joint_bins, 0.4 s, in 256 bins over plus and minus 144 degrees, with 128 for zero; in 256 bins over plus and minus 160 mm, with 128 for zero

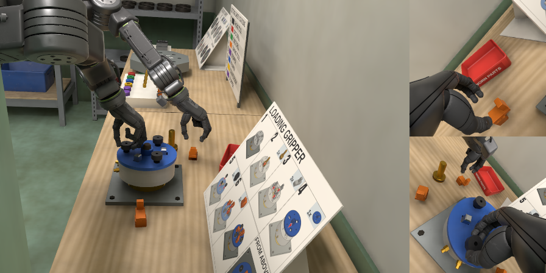R joints 105 17 -120 116 62 -61 100, 441 5 982, -18 -2 -98, 97 16 -18, 22, tips 12 22 104, 19 57 105, 5 57 105, -8 34 53, -18 33 49. L joints 94 33 -121 86 55 -40 69, 623 158 933, 1 2 -100, -99 15 0, 32, tips 13 -17 104, 20 -62 105, 5 -61 105, -8 -34 56, -18 -32 50. Torso joints 789. Base. Camera 538 -916 1447, 10 90 -43, 99 -7 7

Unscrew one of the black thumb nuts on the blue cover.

130 130 124 123 149 149 70 21 128 129 128 129 127 129 128 127 128 128 128 127 128 128 127 128 128 128 128 128 128 128 102 128 128 128 128 128 128 128 128 128 128 128 128 128 128 128 128 128 128 128
